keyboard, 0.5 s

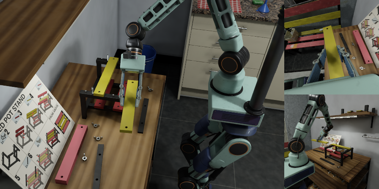R -6 811 936, -4 71 -70, -100 -1 6, 44. Base. Camera 1064, 3 64 77, 100 -5 0

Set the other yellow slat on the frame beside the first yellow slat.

> a22 r29 w111 e3 x11
